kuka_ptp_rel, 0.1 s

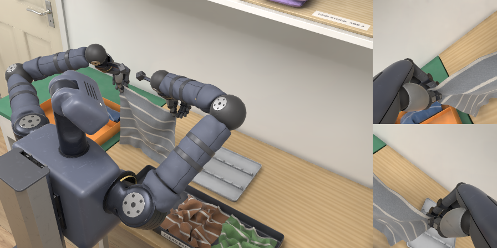R joints 129 16 -110 105 87 -68 86, 507 19 279, 0 0 -100, 100 7 0, 0, tips 15 45 123, 22 53 126, 2 47 124, -12 47 121, -28 49 109. L joints 92 65 -67 122 72 -92 57, 491 268 279, 0 0 -100, -100 -6 0, 0, tips 16 -48 124, 22 -56 127, 4 -48 124, -12 -47 122, -28 -49 109. Torso joints 625. Camera -437 -707 1183, 64 45 -62, 61 -79 5

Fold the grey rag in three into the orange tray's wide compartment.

R: PTP_REL {A1 -0.87, A2 -0.37, A3 -0.43, A4 -0.77, A5 -0.80, A6 0.50, A7 -0.08}
L: PTP_REL {A1 -0.81, A2 -0.28, A3 -0.39, A4 -0.66, A5 -0.97, A6 0.90, A7 -0.25}
L: GRIP(0.4)
